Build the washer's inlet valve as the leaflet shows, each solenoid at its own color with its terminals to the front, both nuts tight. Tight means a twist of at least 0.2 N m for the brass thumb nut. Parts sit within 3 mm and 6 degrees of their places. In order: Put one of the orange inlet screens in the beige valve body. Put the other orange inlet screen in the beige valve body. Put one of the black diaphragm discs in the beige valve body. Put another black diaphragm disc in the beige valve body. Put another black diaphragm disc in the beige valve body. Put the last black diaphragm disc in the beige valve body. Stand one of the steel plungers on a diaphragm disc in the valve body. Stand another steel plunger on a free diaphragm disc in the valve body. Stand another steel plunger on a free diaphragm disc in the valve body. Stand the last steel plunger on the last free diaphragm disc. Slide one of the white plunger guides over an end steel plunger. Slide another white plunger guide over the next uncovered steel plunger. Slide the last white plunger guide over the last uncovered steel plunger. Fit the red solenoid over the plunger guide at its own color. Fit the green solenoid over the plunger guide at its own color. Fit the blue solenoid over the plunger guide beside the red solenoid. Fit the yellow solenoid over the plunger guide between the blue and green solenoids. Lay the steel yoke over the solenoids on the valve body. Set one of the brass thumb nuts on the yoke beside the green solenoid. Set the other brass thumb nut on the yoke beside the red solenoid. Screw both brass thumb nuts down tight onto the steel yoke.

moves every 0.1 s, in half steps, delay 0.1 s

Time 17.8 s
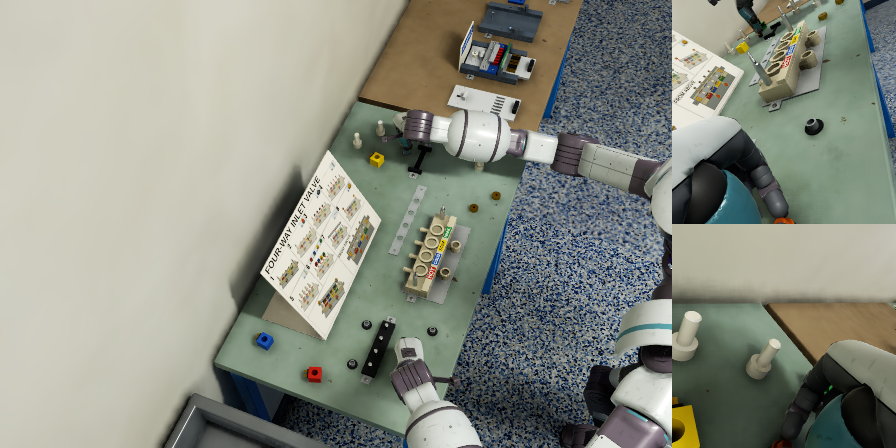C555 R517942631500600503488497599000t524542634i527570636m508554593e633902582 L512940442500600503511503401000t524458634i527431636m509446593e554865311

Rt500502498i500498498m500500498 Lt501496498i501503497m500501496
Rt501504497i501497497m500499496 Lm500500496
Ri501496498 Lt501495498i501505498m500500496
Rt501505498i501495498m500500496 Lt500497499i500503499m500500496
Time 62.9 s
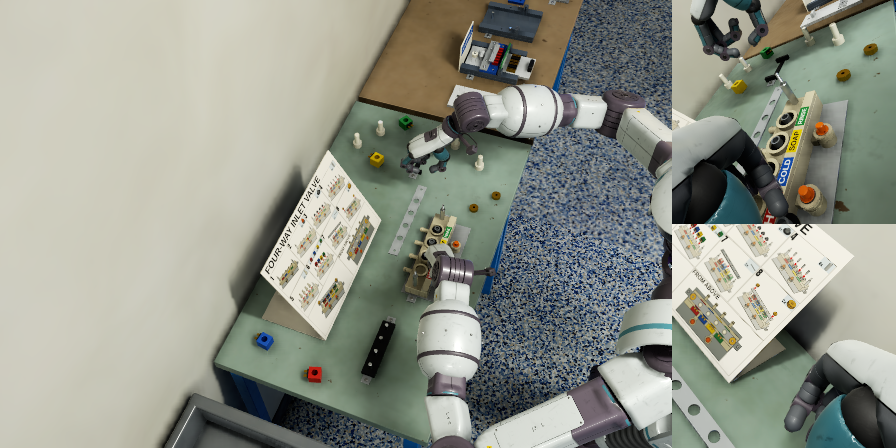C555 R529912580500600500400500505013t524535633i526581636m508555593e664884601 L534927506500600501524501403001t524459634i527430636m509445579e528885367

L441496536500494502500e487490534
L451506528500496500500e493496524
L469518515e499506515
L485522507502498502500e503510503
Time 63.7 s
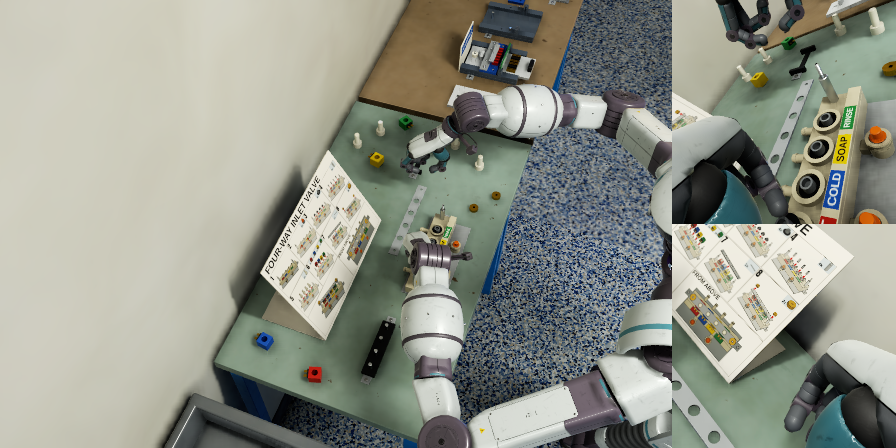C555 R529912580500600500400499505013t524535633i526581636m508555593e664884601 L522930514499600502528502404001t524459634i527430636m509445578e527885373

L500502502494500501500
L501504504492500502500
L501506504494500501500
L500510500
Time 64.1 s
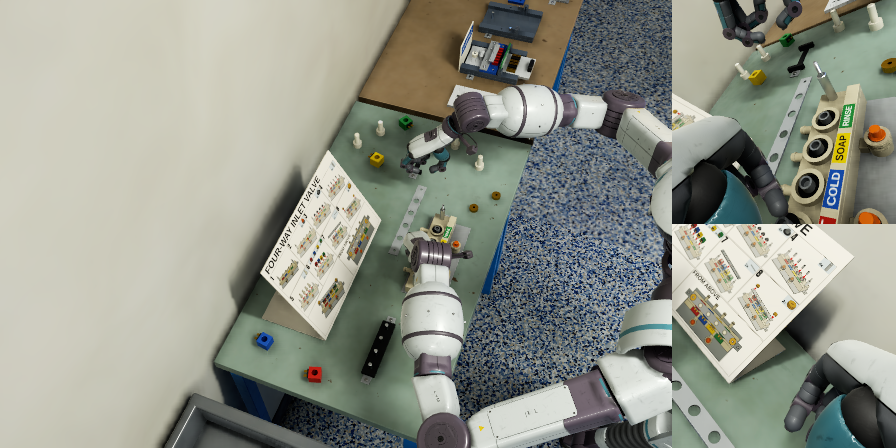C555 R529912580500600500400500505013t524535633i526581636m508555593e664884601 L522930514499600498528499404001t524459634i527430636m509445578e526884375

L500510498
L500508498
L500508500
L500508500
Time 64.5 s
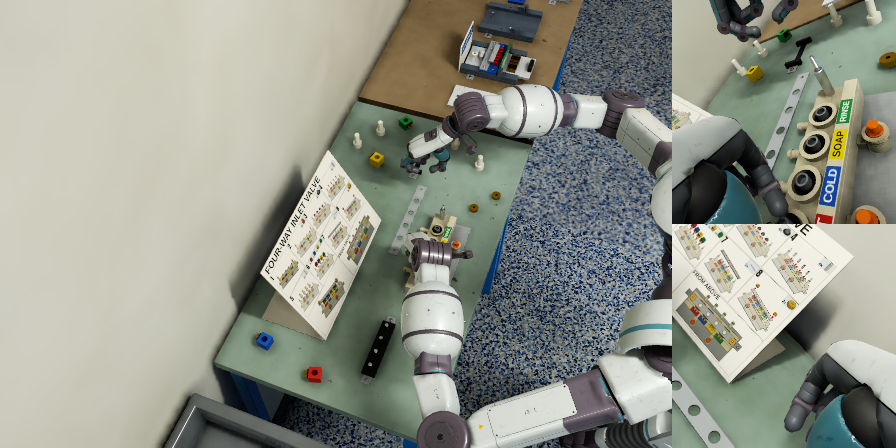C555 R529912580500600500400500505013t524535633i526581636m508555593e664884601 L522932514499600498528498404001t524459634i527430636m509445578e527885375

L500510500
L500514500
L498512500
L500508502
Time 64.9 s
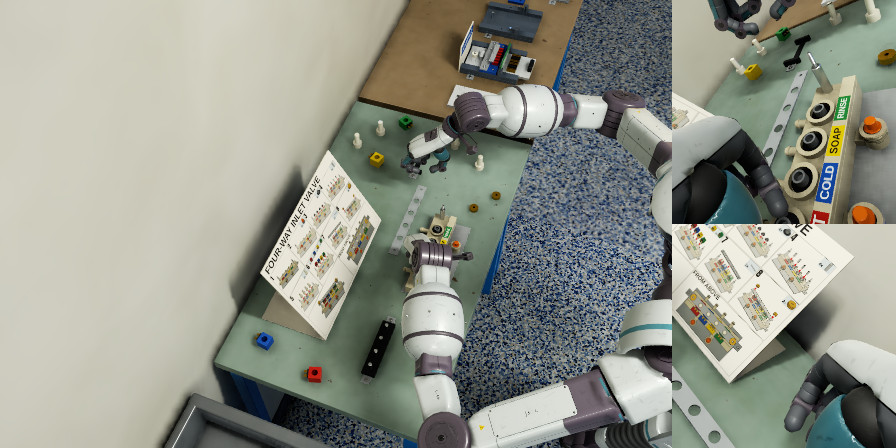C555 R529912580500600500400500505013t524535633i526581636m508555593e664884601 L522934514498600498528498404001t524459634i527430635m509445578e527886375

L500508500
hold
hold
hold
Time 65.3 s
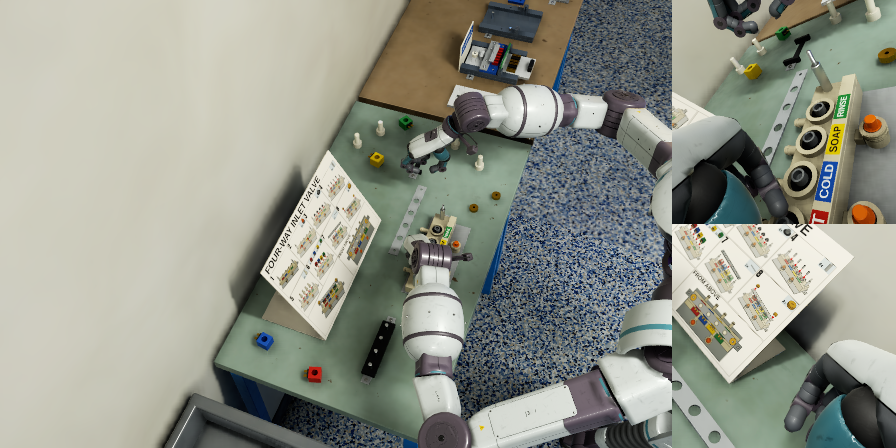C555 R529912580500600500400500505013t524535633i526581636m508555593e664884601 L522934514498600498528499404001t524459634i527430635m509445578e527886375

L500504500t500496499i500503499
L500500500t500500501i500501500
Lt500501500i500499500
hold
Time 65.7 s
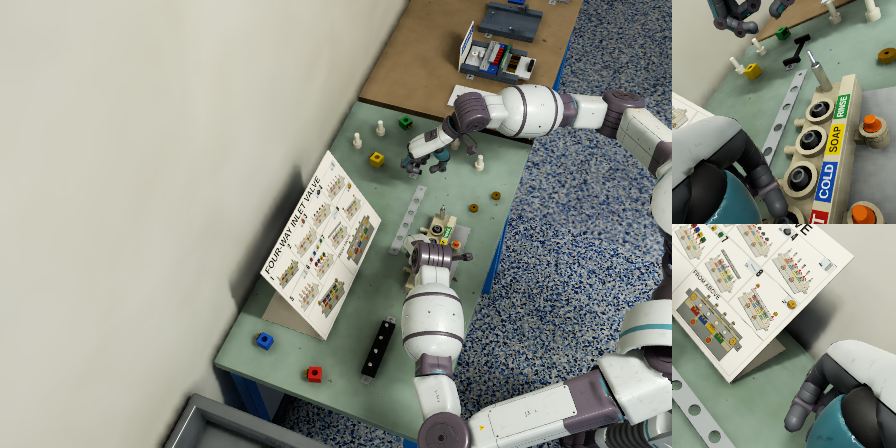C555 R529912580500600500400500505013t524535633i526581636m508555593e664884601 L522934514499600498528498404002t524459634i527430636m509445578e527886375

Lt500502500i500498500
Lt500502500i500498500
Lt500505500i499495500m500500501
L500498500t500505500i499492500m500501507
L500486500t500503500m500502509
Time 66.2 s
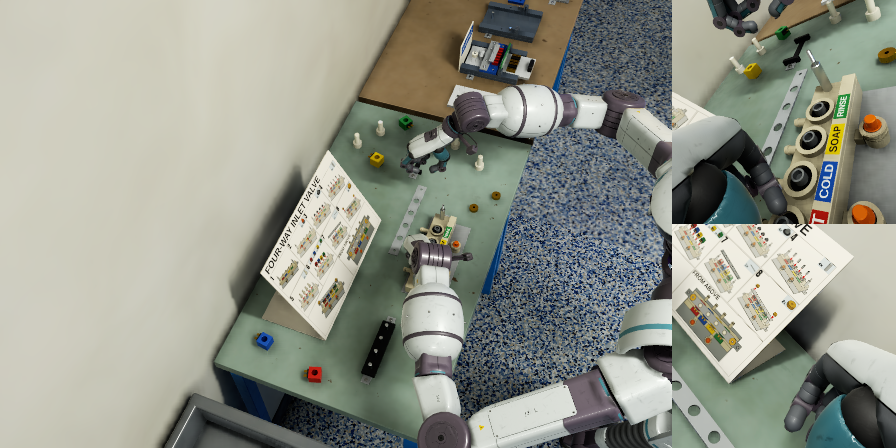C555 R529912580500600500400500505013t524535633i526581636m508555593e664884601 L522934514499600498528498404009t524464634i527424635m509445580e527886375

L498468498500498500500t500499500m500502509
L494444491500490500500m500500507
L487430480500482500500m500499505
L477432462502478500500e495466468
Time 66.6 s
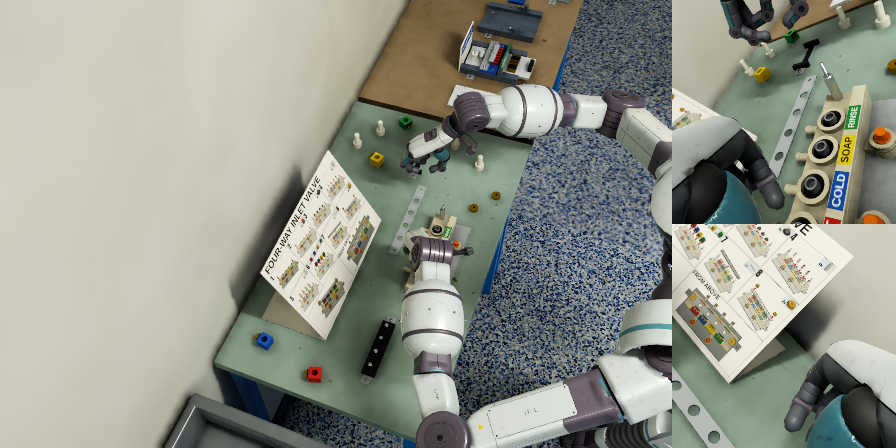C555 R529912580500600500400500505013t524535633i526581636m508555593e664884601 L521924512499600498535499406010t524464634i526421636m509446591e526882374

L467444444502474500500
L456464424502472500500m500500501
L449486413502470500500
L444504406502468500500
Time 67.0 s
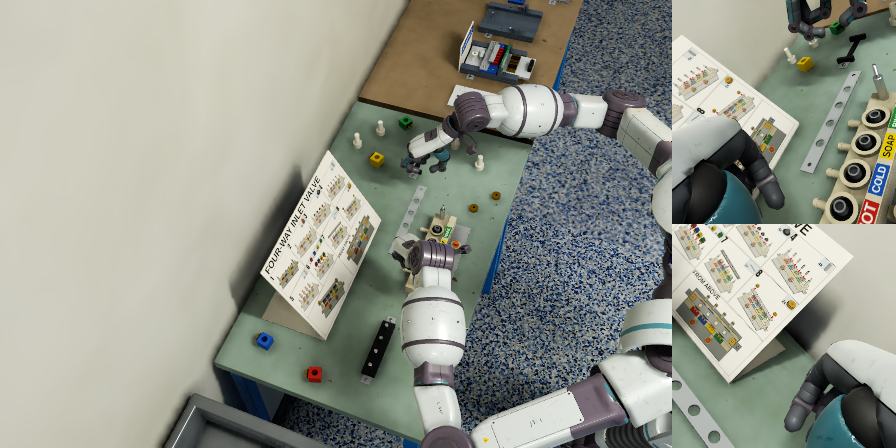C555 R529912580500600500400500505013t524535633i526581636m508555593e664884601 L512916498499600500552500415010t524463634i526421636m509446593e528878361

L443514404502468502500e526490418
L444528406502468502500e529492421
L446536410500468502500e531498429
L456546424500472502500e531506446
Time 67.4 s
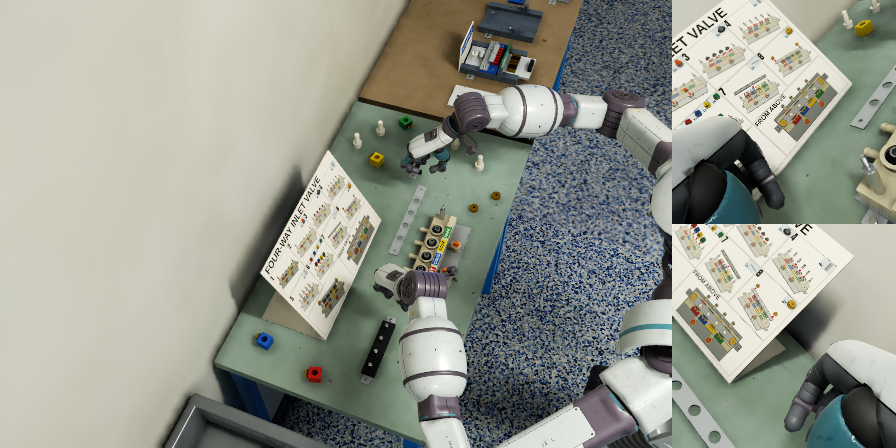C555 R529912580499600500400499505013t524535633i526581636m508555593e664884601 L500920479499600501571502429010t524463634i526421636m509446593e534877344

L466554442500478502500
L480552468500488500500
L491540486500494500500
L497522497
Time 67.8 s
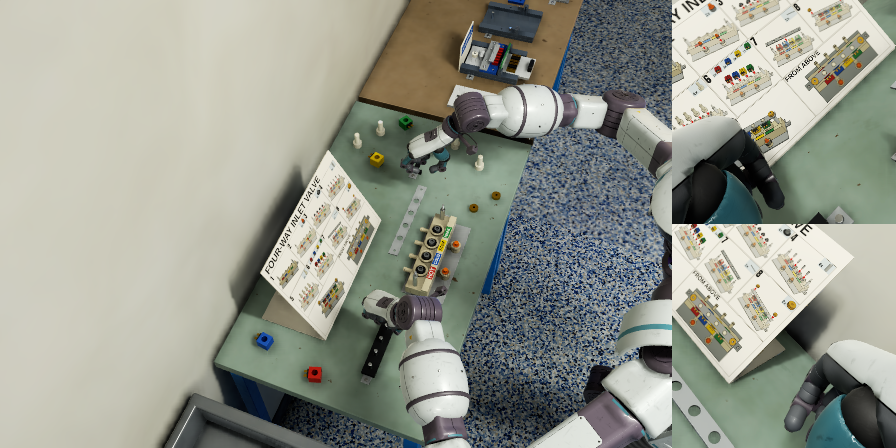C555 R529912580500600500400500505013t524535633i526581636m508555593e664884601 L496930471499600502578502437010t524463634i526421636m509446593e538879338

hold
hold
hold
L500508502
L503514505
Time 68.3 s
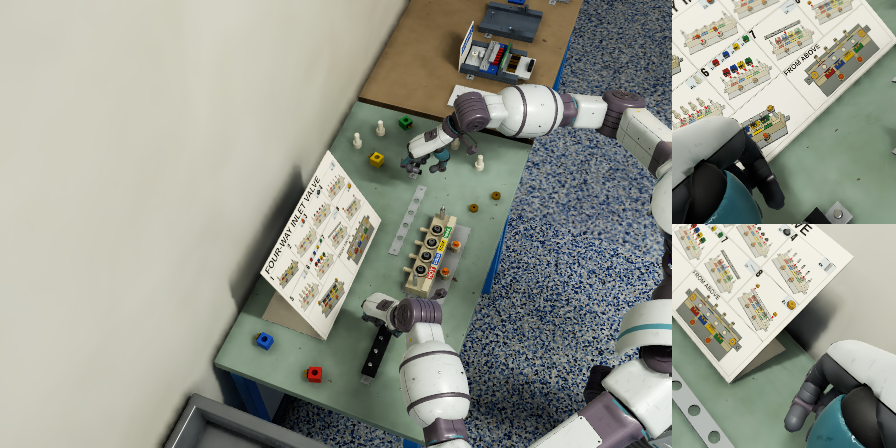C555 R529912580500600500400500505013t524535633i526581636m508555593e664884601 L495932471498600502578503438010t524463634i526421636m509446593e538880338

L506522509
L507524511
L506528509
L505526505
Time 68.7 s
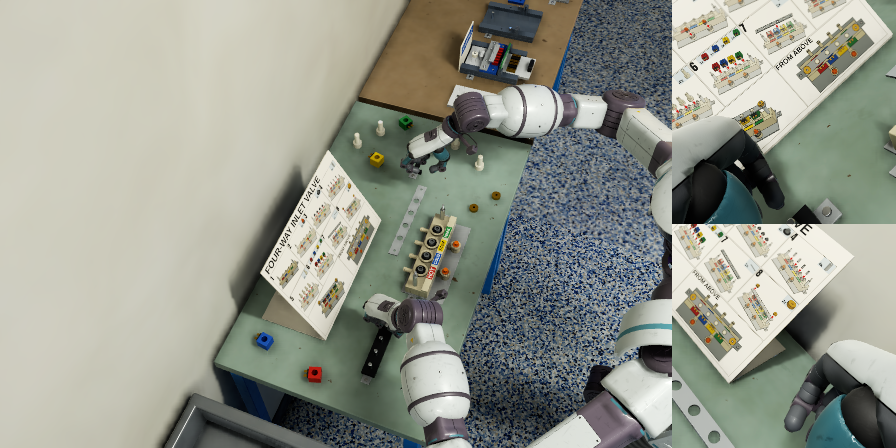C555 R529912580500600500400500505013t524535633i526581636m508555593e664884601 L497937472498600502578502438010t524463634i526421636m509446593e539883340

L503524503
L500520502t501499500i500502500
L500514500t500495500i500505500
Li500505500
